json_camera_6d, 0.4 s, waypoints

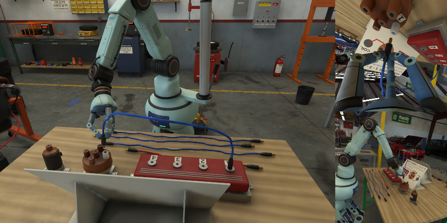R -212 81 698, 21 90 -38, 98 -16 15, 7, tips 0 -23 145, 5 0 146, -5 2 147. Base. Camera 555, -1 -90 -44
{"arm": {"position": [-0.212, 0.081, 0.698], "rotation": [-0.076, 0.400, 0.913, 0.976, -0.159, 0.151], "gripper": 0.007, "thumb": [0.000, -0.023, 0.145], "index": [0.005, 0.000, 0.146], "middle": [-0.005, 0.002, 0.147]}, "base": [0.000, 0.000, 0.000]}

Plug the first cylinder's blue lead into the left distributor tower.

{"arm": {"position": [-0.214, 0.082, 0.700], "rotation": [-0.052, 0.414, 0.909, 0.973, -0.185, 0.139], "gripper": 0.015, "thumb": [0.000, -0.012, 0.140], "index": [-0.015, -0.009, 0.132], "middle": [0.015, -0.009, 0.132]}, "base": [0.000, 0.000, 0.000]}
